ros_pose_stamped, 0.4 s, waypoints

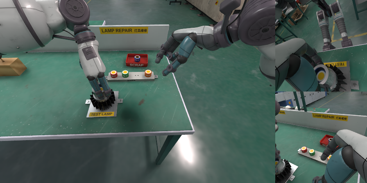R 592 -132 179, -8 58 -81, 99 13 -1, 31, tips 21 22 153, 21 94 155, 9 54 92. L 587 109 88, 1 -1 -100, 90 43 1, 48, tips 23 -24 153, 30 -93 155, 5 -91 155. Camera 256 -7 424, 66 -7 -75, -10 -99 0
right_pose: {position: {x: 0.5922, y: -0.1325, z: 0.1789}, orientation: {x: -0.629, y: -0.713, z: -0.201, w: 0.235}}
right_gripper: {position: 0.0310}
right_thumb: {thumb_x: 0.0214, thumb_y: 0.0224, thumb_z: 0.1533}
right_index: {index_x: 0.0214, index_y: 0.0937, index_z: 0.1546}
right_middle: {middle_x: 0.0089, middle_y: 0.0540, middle_z: 0.0924}
left_pose: {position: {x: 0.5867, y: 0.1088, z: 0.0875}, orientation: {x: 0.534, y: 0.846, z: -0.002, w: 0.009}}
left_gripper: {position: 0.0482}
left_thumb: {thumb_x: 0.0229, thumb_y: -0.0236, thumb_z: 0.1532}
left_index: {index_x: 0.0297, index_y: -0.0931, index_z: 0.1549}
left_middle: {middle_x: 0.0050, middle_y: -0.0912, middle_z: 0.1547}

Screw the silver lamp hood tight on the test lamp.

right_pose: {position: {x: 0.5930, y: -0.1324, z: 0.1791}, orientation: {x: -0.633, y: -0.710, z: -0.203, w: 0.234}}
right_gripper: {position: 0.0303}
right_thumb: {thumb_x: 0.0216, thumb_y: 0.0228, thumb_z: 0.1532}
right_index: {index_x: 0.0215, index_y: 0.0932, index_z: 0.1546}
right_middle: {middle_x: 0.0089, middle_y: 0.0540, middle_z: 0.0923}
left_pose: {position: {x: 0.5867, y: 0.1069, z: 0.0880}, orientation: {x: 0.806, y: 0.592, z: 0.001, w: 0.001}}
left_gripper: {position: 0.0335}
left_thumb: {thumb_x: 0.0219, thumb_y: -0.0586, thumb_z: 0.1432}
left_index: {index_x: 0.0290, index_y: -0.0692, index_z: 0.1495}
left_middle: {middle_x: 0.0064, middle_y: -0.0788, middle_z: 0.1504}
